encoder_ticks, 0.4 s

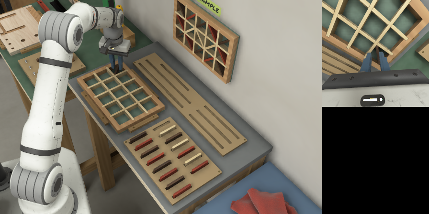R joints -55 38 86 0 56 -2, 407 495 48, 0 0 -100, -84 55 0, 20. Torso joints 480. Camera 195 -602 1049, 23 62 -75, 94 -34 0
1423,2485,3027,2050,2681,2026,20,480

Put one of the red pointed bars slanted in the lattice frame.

1486,2379,3208,2049,2609,2081,20,480
